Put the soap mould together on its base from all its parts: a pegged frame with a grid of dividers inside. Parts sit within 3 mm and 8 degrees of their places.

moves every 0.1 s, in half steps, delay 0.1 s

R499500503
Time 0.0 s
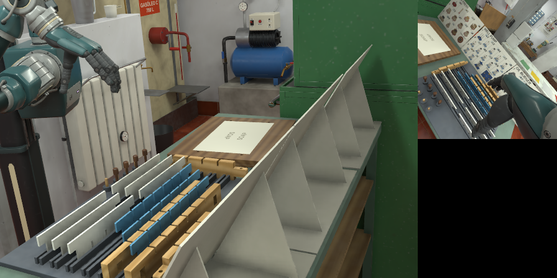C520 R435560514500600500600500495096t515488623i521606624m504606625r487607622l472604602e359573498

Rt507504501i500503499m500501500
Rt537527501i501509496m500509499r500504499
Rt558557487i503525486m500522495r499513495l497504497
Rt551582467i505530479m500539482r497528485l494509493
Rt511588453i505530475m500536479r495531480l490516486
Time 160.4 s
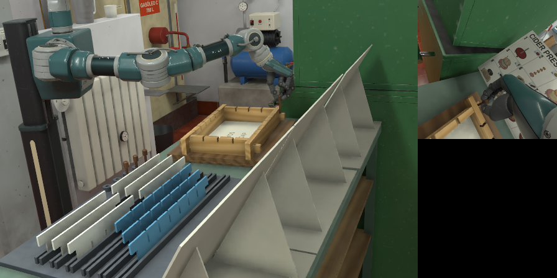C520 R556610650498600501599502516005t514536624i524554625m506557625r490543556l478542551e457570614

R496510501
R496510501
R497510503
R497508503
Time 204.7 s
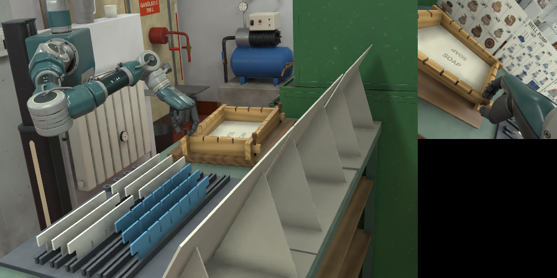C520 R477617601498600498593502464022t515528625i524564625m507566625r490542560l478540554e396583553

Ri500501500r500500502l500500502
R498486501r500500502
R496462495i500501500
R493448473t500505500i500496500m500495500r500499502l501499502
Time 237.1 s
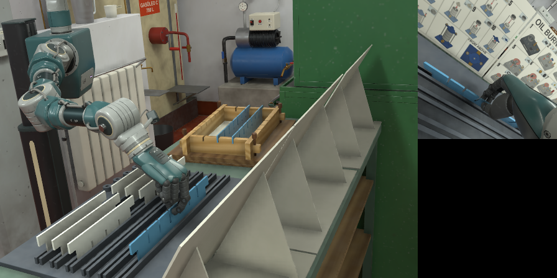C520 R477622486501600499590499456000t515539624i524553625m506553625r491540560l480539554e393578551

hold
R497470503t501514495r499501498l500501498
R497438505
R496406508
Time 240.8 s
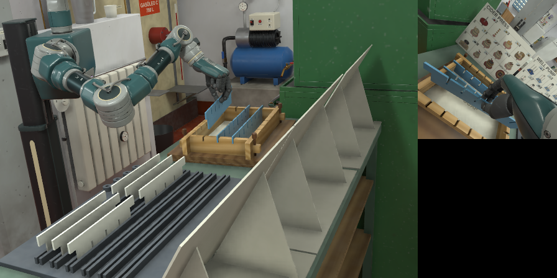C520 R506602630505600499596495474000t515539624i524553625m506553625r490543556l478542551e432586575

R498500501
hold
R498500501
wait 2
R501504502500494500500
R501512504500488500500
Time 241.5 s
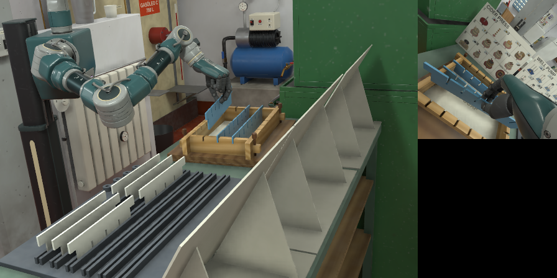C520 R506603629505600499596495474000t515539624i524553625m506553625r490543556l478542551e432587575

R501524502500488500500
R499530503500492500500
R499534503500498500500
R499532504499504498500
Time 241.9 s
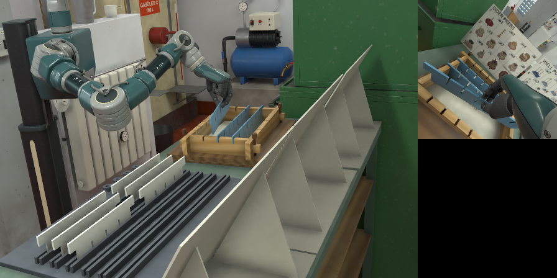C520 R506606630505600500598495480000t515539624i524553625m506553625r490543556l478542551e430589573

R499526503499510498500
R499516503500512500500
R499508503500514500500
R499508503500514500500
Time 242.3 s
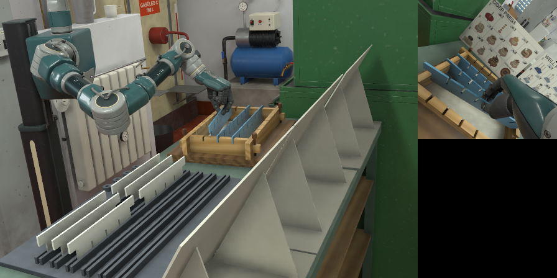C520 R506612630505600500597495476000t515539624i524553625m506553625r490543556l478542551e429591574

R497510503500516500500
R497508503500514500500
R499504503
hold
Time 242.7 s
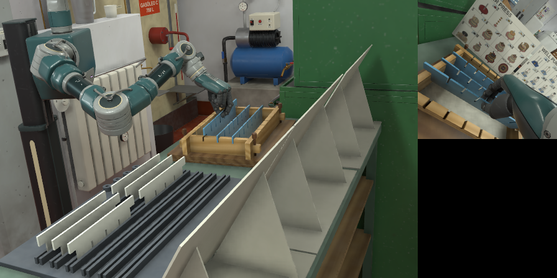C520 R506615630505600499594495466000t515539624i524553625m506553625r490543556l478542551e431593576

hold
hold
R497498503498502501500
R496498501498504501500
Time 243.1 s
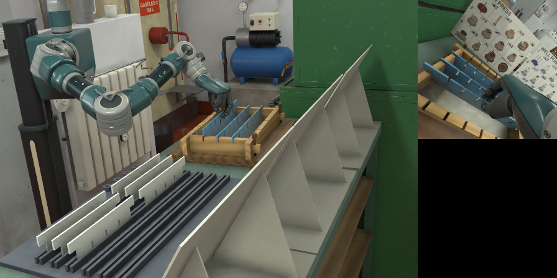C520 R506615630505600499594495465000t515539624i524553625m506553625r490543556l478542551e431593576

R496500501
R498504501
R499508503
R499510503
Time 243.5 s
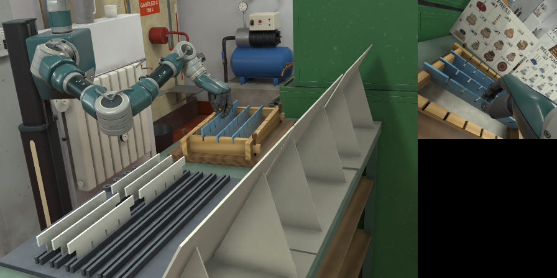C520 R506615630505600499593495464000t515539624i524553625m506553625r490543556l478542551e431593577

R497508503
R499508503
R499508503
R499510503
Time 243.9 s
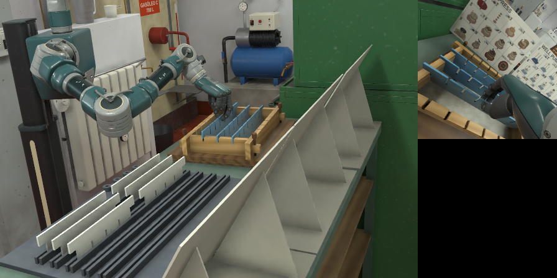C520 R506617630505600499593495464000t515539624i524553625m506553625r490543556l478542551e431594577

R499508503
R498508501
R498506501
hold
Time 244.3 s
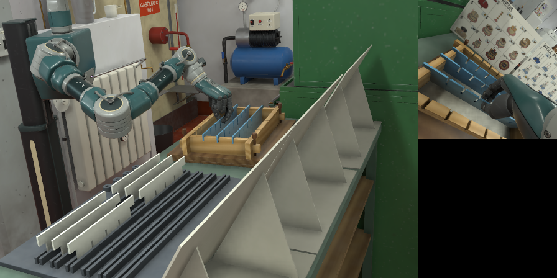C520 R506619630505600499593495464000t515539624i524553625m506553625r490543556l478542551e430595577

R499498503
hold
hold
hold
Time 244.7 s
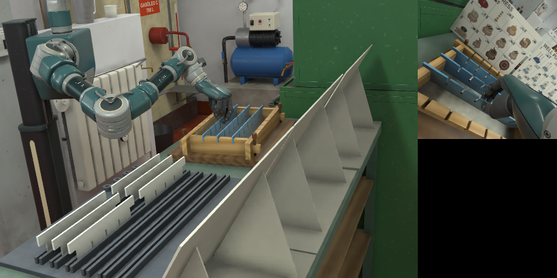C520 R506619630505600499593495464000t515539624i524553625m506553625r490543556l478542551e430595577

hold
hold
R496500501t501509497i499495498m500496498
Rt500502500i500499500m500499500
Rt500499500i500501500m500501500
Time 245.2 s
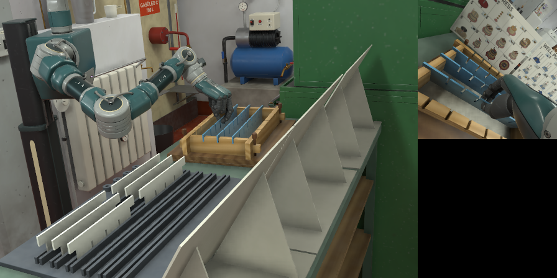C520 R506619630505600499593495464000t515538624i524553625m506553625r490543556l478542551e430595577

Rt500498500i500501500m500501500
R499500503t500498500i500502500m500502500
Rt500498500i500503500m500503500
Rt500496500i500506500m500505500r500499502l500499501
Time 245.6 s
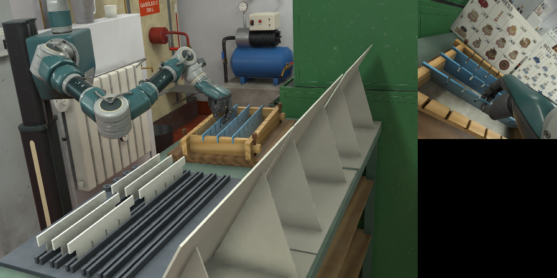C520 R506619630505600499593495464004t515536625i524555626m506555625r490543556l478542551e430595576

Rt500498500r500500504l501497503
Rm500503500r500499504l500499504
Rr500498507l501498504
Rl501499506
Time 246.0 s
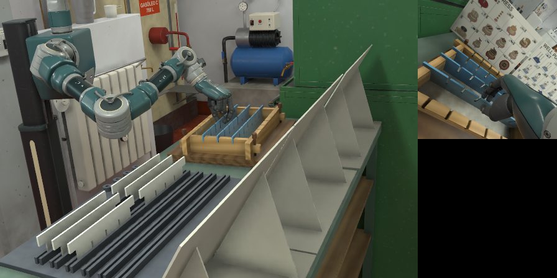C520 R506619630505600499593495464012t515533625i524560626m506560625r490542560l478540554e430595577

Rr500499504l501499504
R498490501r500500502
R498464501l500500501
R489442491r500500501l500500501
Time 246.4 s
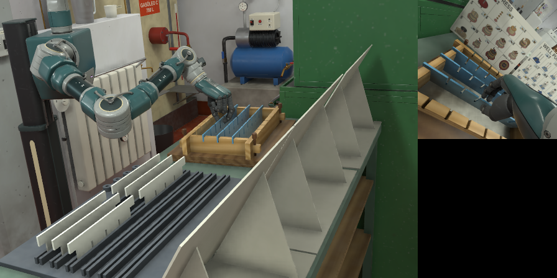C520 R506618629505600498593495464012t515534625i524560626m506560625r490540565l479539559e430595577

R469438462502502499500
R448450430503502501500
R436468409501502502500
R432486404501502502500e406474427
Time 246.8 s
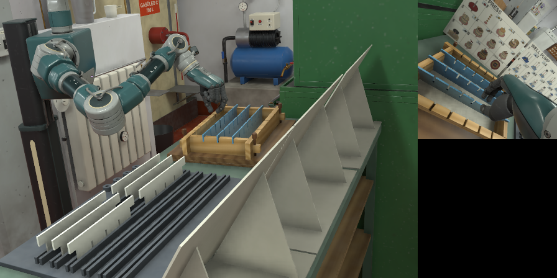C520 R501608622505600499593495463012t515534625i524560626m506560625r490540566l479539559e426590571

R430496405501504502500e393470429
R430498407e388464437
R432498406501502502500e382456445
R432498404501502502500
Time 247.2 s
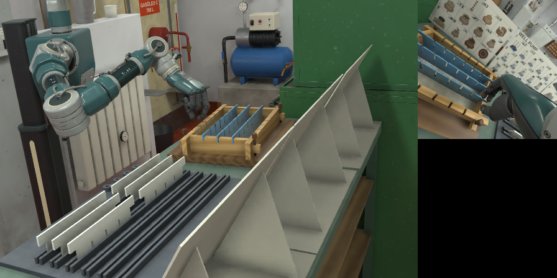C520 R485607600504600500592497461012t515534625i524560626m506560625r490540566l479539559e405584556

R432498404501502502500
R430498405501502502500
R432498406501502502500
R432498406
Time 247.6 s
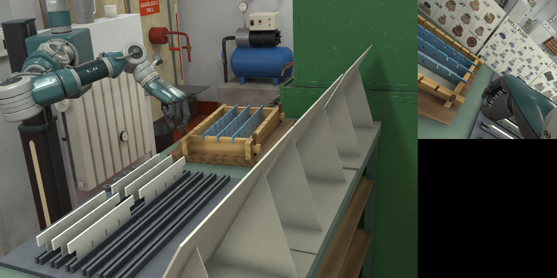C520 R472607579502600501591498459012t515534625i524560626m506560625r490540566l479539559e379571548

R432500404502504499500
R432504404503504501500e400410528
R432514406
R440526416501502502500
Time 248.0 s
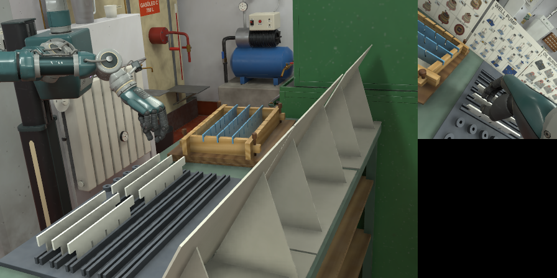C520 R458608560501600502590500457012t515534625i524560626m506560625r490540566l479539559e356550551

R457542442
R478546471
R493530492
R498510501
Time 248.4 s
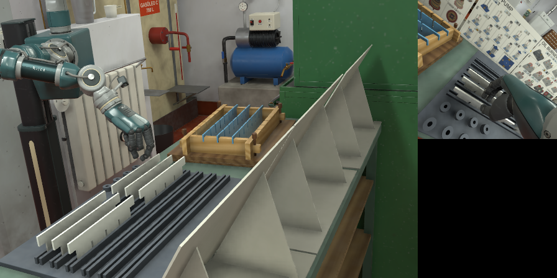C520 R451616549501600502590500456012t515534625i524560626m506560625r490540566l479539559e348543555

hold
hold
R501512502
R503526501
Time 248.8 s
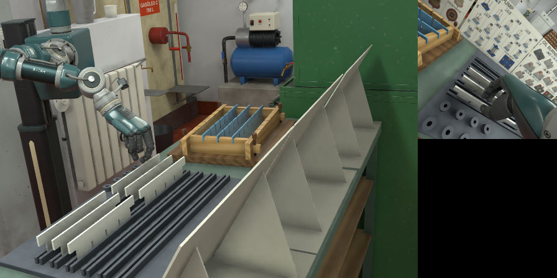C520 R451616549501600502590500456012t515534625i524560626m506560625r490540566l479539559e348543555

R503532501
R501528504
R499518504
hold
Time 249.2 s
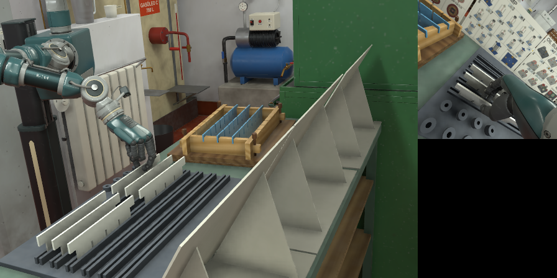C520 R451622549501600502590500456012t515534625i524560626m506560625r490540566l479539559e350544554

hold
Rt500504500i500496500m500497500
Rt500506500i500494500m500495500
Rt500506500i500494500m500495500
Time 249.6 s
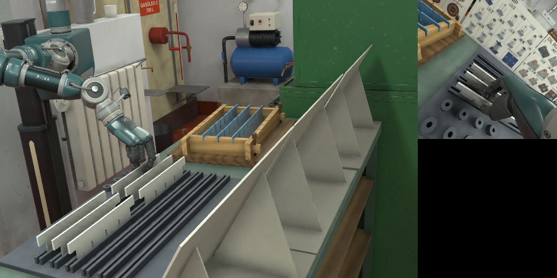C520 R451623549501600502590500456008t515535625i524559626m506559625r490540566l479539559e351545554

Rt500506500i500494500m500495500
Rt500501500i500497500m500495500
Rt501505498i499497499m500499499
Rt501511496i498495498m499497498r500500498l500500499
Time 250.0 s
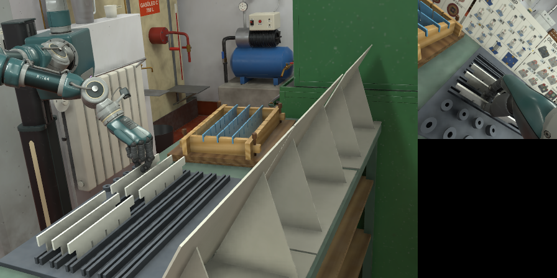C520 R451623549501600502590500456001t515538625i524554626m507554626r490540566l479539559e350545554

Rt502517494i498494497m499496497r500500497l501500497
Rt502517494i498492497m499494497
R499494503m500493497r500500497l501501497
R499470503r500500497l501500497
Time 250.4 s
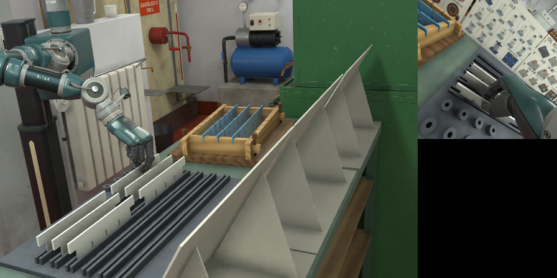C520 R451623549501600502590500456000t515540624i524554626m506555625r490540563l479539557e351545554

R499438503t502515495
R497408505r500500497l500500498
R502394512500496500500
R520404538500484500500m499493496r500501497l500501498
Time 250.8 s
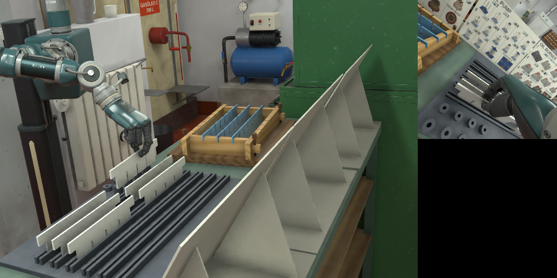C520 R451609549501600502590500456000t515540625i524554626m507555626r491540560l479539554e348542555

R541426563502472499500
R555458581502464499500
R559480586502460499500r499501498l500501499
R560494590501458497500
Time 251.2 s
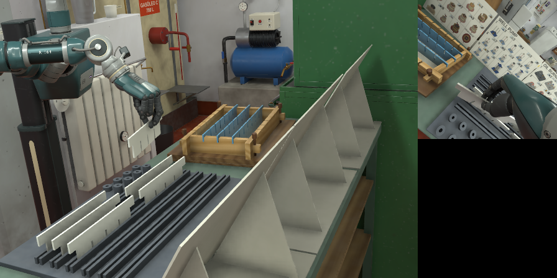C520 R460596561501600502597499475000t515540625i524554626m506555625r491541558l479540552e352545553

R558498591501460497500
R558500591499460498500t501515494r500501499l500501499
R558500591499460498500
R560500590501458497500
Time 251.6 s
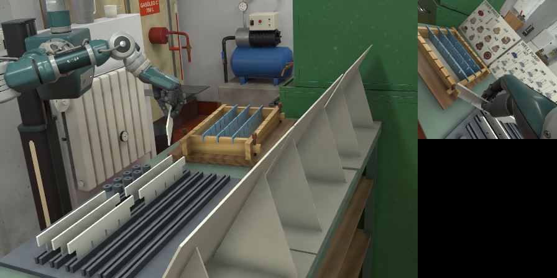C520 R472596579502600503600498504000t515540625i524554626m506555625r490542556l478542551e368560548

R558498591501458497500e607576512
R558498591501460497500e605562521
R558498591499460498500e603550528
R558500589499460498500
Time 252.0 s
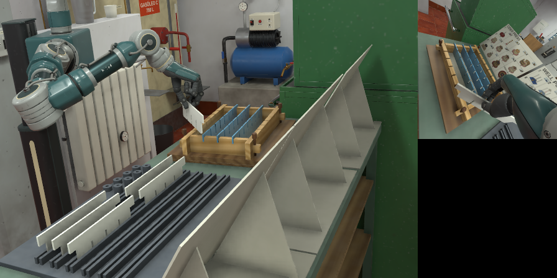C520 R484596598503600504594496533000t514540624i524554626m506555625r490542556l478542551e390577550

R558500589501458497500
R556500589501458497500
R556498591501460497500
R556498591499460498500
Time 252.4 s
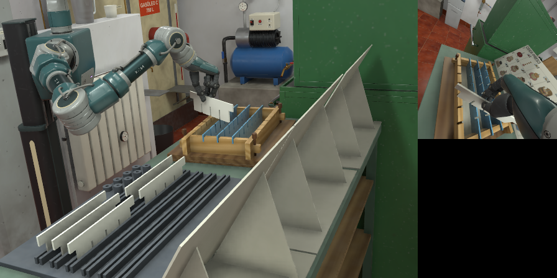C520 R496596615502600505581495559000t514540624i524554626m506555625r490542556l478542551e411585559

R556498591499460498500
R556498589501460497500
R556500589501460497500
R558502589501458497500
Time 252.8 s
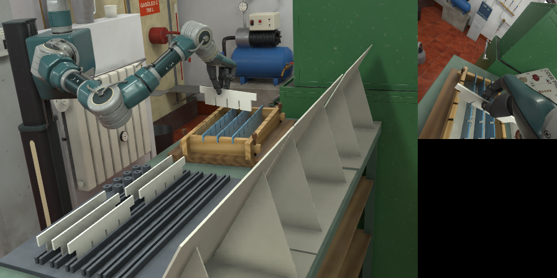C520 R508596634502600506561494579000t514540624i524554626m506555625r490542556l478542551e430586572

R555508587501460497500
R544518572501468497500
R529524552499478498500
R515516527499488498500
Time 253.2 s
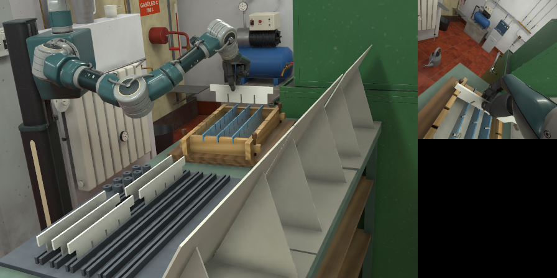C520 R519599650501600507539493592000t514540624i524554626m506555625r490542556l478542551e444585589

hold
hold
hold
R499514503499506498500
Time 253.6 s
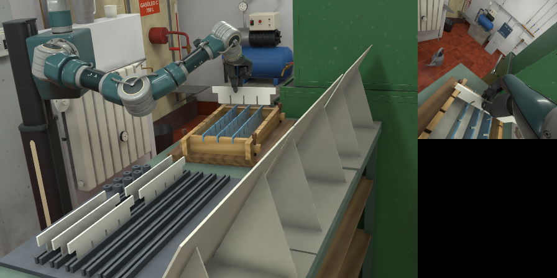C520 R520600651502600506536493593000t514540624i524554626m506555625r490542556l478542551e446585592

R500524500499510496500
R500522500499510498500
hold
hold
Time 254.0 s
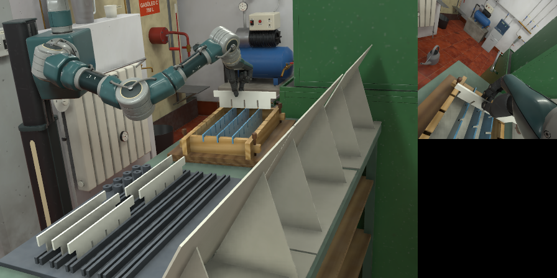C520 R520604651503600506541493591000t514540624i524554626m506555625r490542556l478542551e444588591

hold
Rt502514495i498491496
R497498503500498500500
hold
R499502503
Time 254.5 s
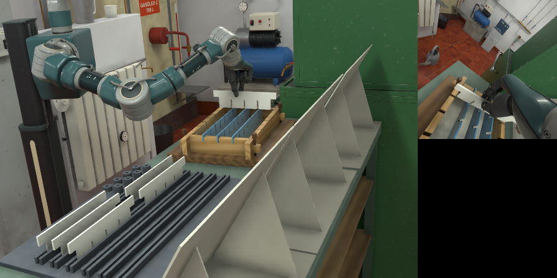C520 R520604651503600506540493591000t514540624i524554626m506555625r490542556l478542551e445588591

R499508503
R497512503
R496512501
R498510501
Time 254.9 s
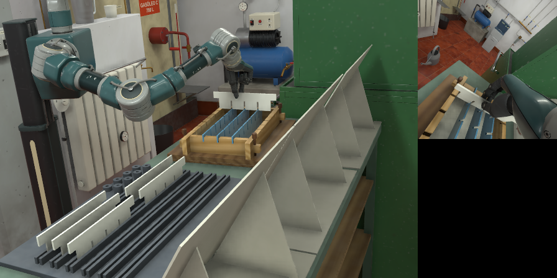C520 R520605651503600506540493591000t514540624i524554625m506555625r490542556l478542551e444588591

R499510503
R499510503
R497512503
R498512501
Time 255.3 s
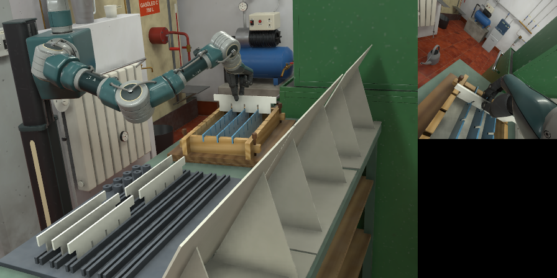C520 R520607651503600506540493591000t514540624i524554625m506555625r490542556l478542551e444590591

R499510503
R499510503
R497510503
R497510503
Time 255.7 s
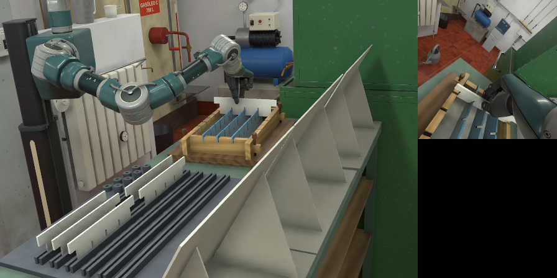C520 R520610651503600506540493591000t514540624i524554625m506555625r490542556l478542551e443591591

R499510503
R499512503
R499512503
R496510501
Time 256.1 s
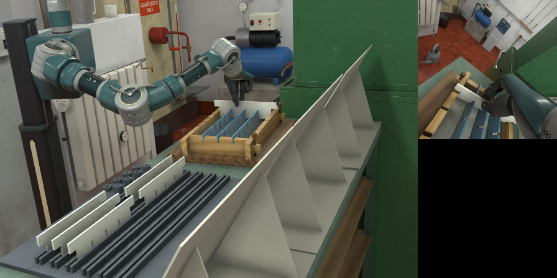C520 R520612651503600506540493591000t514540624i524554626m506555625r490542556l478542551e443592591

R496510501
R499510503
R499510503
R499510503
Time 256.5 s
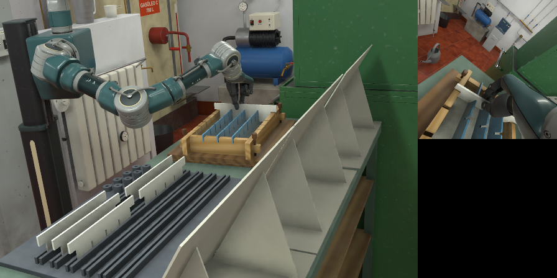C520 R520615651503600506540493591000t514540624i524554626m506555625r490542556l478542551e442593591

R497512503
R497512503
R499510503
R499510503
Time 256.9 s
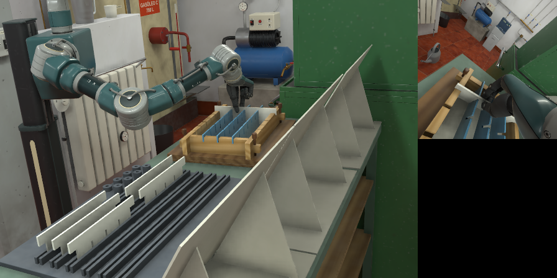C520 R520617651503600506540493591000t514540624i524554626m506555625r490542556l478542551e442595591

R499510503e499498498
hold
R499498503
hold
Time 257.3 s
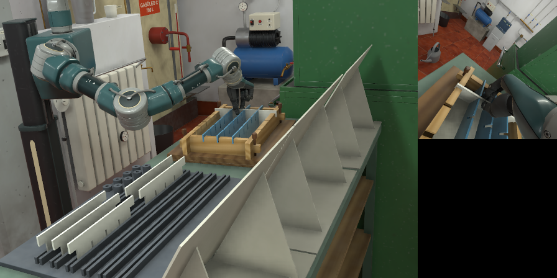C520 R520619651503600506540493591000t514540624i524554625m506555625r490542556l478542551e442595591

hold
hold
hold
hold
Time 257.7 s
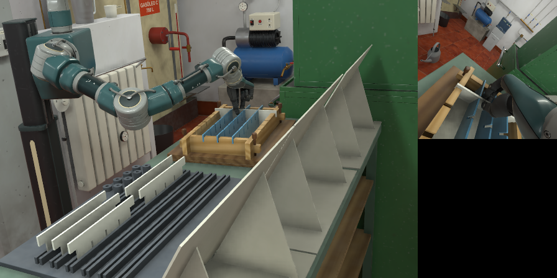C520 R520619651503600506540493591000t515540624i524554625m506555625r490542556l478542551e442594591

Rt501512496i498493498
R496500501t501505499i499497499m500497499
Rt500499500i500501500m500501500
hold
R499500503t500499500i500502500m500502500
Rt500498500i500502500m500502500
Rt500495500i500505500m500505500
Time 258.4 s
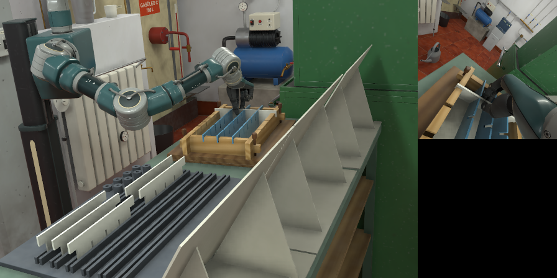C520 R520619651503600507540493591003t514538625i524555626m506556625r490542556l478542551e441595591

Rt501495500r500498503l500499501
Rm500502500r500498506l501498505
Rr500499505l500498504
Rr500500503l500499506
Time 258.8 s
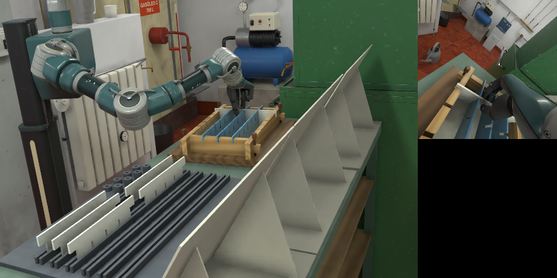C520 R520619651503600506540493591012t515533625i524560626m506561625r490541558l478541552e442595591

Rr500500502l500499504
R498496501r500500502l501499504
R498476501r500500502l501500502
R496448499500502500500r500500502
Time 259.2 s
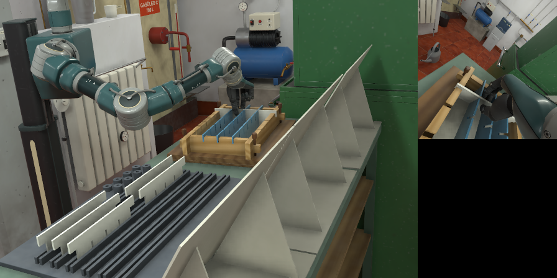C520 R520619651503600506540493591012t515533625i524560626m506560625r490541563l478539558e442595591

R481436474500512500500r500500502
R463440443498526501500r500500502
R450460415499536503500
R446480410499540503500
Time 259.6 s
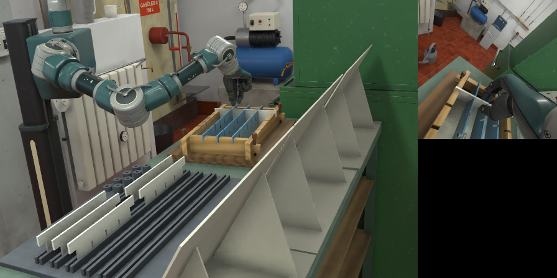C520 R518610648503600506545493589012t515533625i524560626m506560625r490541565l479539559e439591585

R446494408501540502500
R444498411501540502500
R444498409499542503500
R446498408499542503500
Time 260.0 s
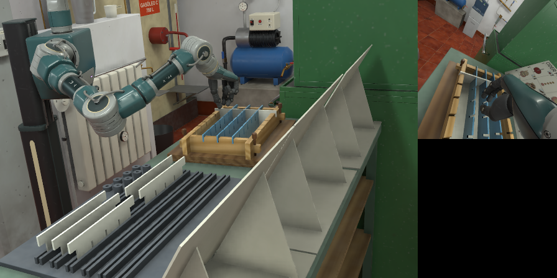C520 R506606627504600506570494571012t515533625i524560626m506560625r490541566l479539559e424591569

R446500408499540503500
R446500410499540503500
R444498411499540503500
R444498409499540503500
